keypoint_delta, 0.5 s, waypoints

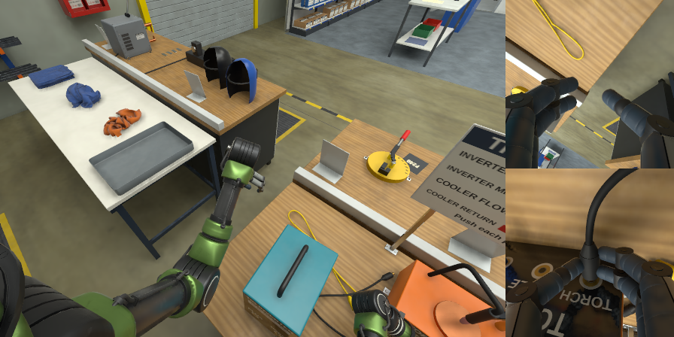R 453 908 109, 35 93 2, -74 27 61, 13, tips 0 -15 144, 12 17 147, -12 14 146. L 3 667 517, 40 90 17, -89 34 32, 27, tips 0 23 146, 12 -21 146, -12 -22 147. Base. Camera 978, 0 74 67, 100 0 0

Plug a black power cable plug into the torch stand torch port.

R504499505491504509510497493t500529484i500469483m500473486 L500500500503498498495501501t500500500i500500500m500500499 B500500500
